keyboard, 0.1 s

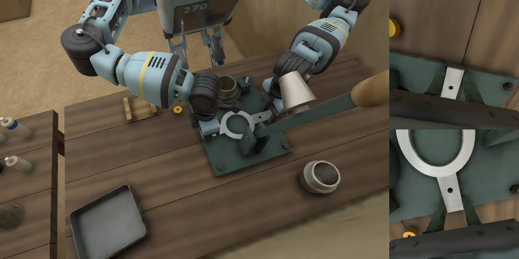R 14 588 307, 1 100 -1, 31 -2 -95, 34. L 230 588 376, 0 100 1, 30 0 -95, 38. Base. Camera 602, -3 88 48, 100 4 0

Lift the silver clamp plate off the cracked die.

R> z14 L> z11
